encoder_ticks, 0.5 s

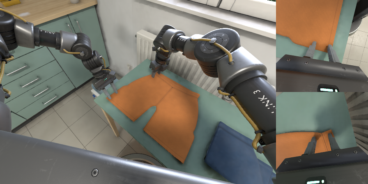R joints 93 -14 -129 39 -55 30 -73, 669 5 17, 10 11 -99, 74 -68 0, 40. L joints 100 40 -126 104 -46 22 35, 464 228 19, -21 -37 -91, -87 50 0, 39. Torso joints 576. Base. Camera 122 14 562, 57 11 -81, 19 -98 0
3102,1892,575,2493,1425,2385,1217,40,3190,2499,617,3233,1527,2297,2447,39,576,0,0,2048

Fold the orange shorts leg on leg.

3093,1885,566,2477,1430,2393,1214,40,3180,2496,616,3224,1531,2295,2441,39,576,0,0,2048
